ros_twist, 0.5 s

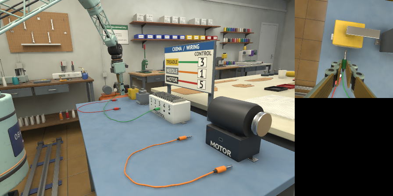R 737 489 68, 8 -1 -100, 0 -100 1, 13. Camera 358 -787 334, 42 88 -24, 90 -44 -4

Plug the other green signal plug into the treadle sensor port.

twist: {linear: {x: 0.002, y: 0.000, z: -0.002}, angular: {x: 0.00, y: 0.00, z: 0.00}}
gripper: {position: 0.000}
